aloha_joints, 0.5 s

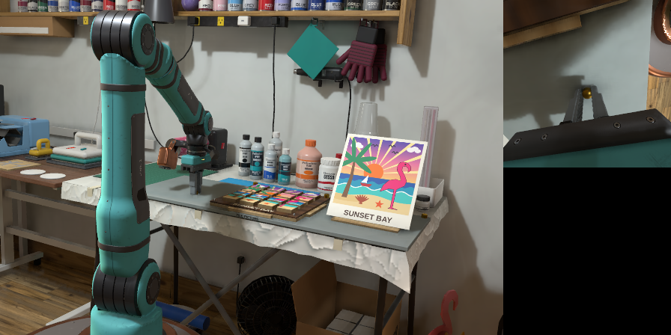R joints -39 -7 127 0 60 -76, 430 297 31, 0 0 -100, -91 -42 0, 17. Camera -438 -1140 440, 59 78 -19, 80 -60 5
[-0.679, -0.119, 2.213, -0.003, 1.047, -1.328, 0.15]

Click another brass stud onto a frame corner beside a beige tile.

[-0.643, -0.178, 2.186, -0.002, 1.133, -1.365, 0.07]
